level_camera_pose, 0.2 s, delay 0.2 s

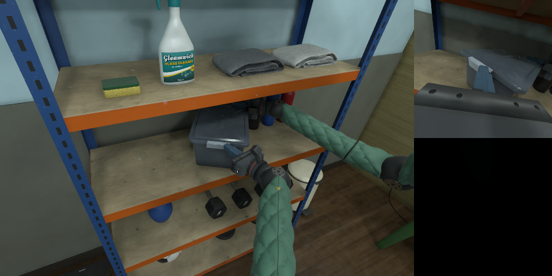R 140 482 953, -98 5 21, 5 100 -1, 0. L 89 483 621, -63 0 78, 78 0 63, 0. Camera 638, 2 58 81, 100 -3 0
R535620488402505521505600499000 L522621405437500578578500563000

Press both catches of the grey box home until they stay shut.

L522620405437500578578500563001
